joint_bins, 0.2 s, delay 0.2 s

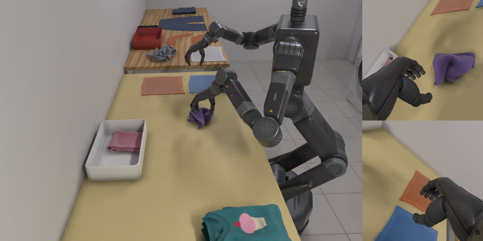R joints 54 39 -47 112 44 -79 33, 512 -135 183, 8 3 -100, 93 36 9, 50, tips 15 14 124, 21 80 125, 4 79 125, -13 80 122, -28 82 109. L joints 4 50 -13 140 32 -84 37, 351 247 105, 0 0 -100, -99 12 0, 50, tips 15 -14 124, 21 -79 125, 4 -79 126, -13 -80 121, -28 -82 109. Torso joints 303. Base. Camera 32 1433 823, 29 -80 -53, -94 -33 -3

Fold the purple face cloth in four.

128 128 128 128 128 128 128 133 128 128 128 128 128 128 128 128 128 128 128 128 128 128 128 125 115 117 120 101 126 140 133 128 128 128 128 128 128 128 128 128 128 128 128 128 128 128 128 128 128 128
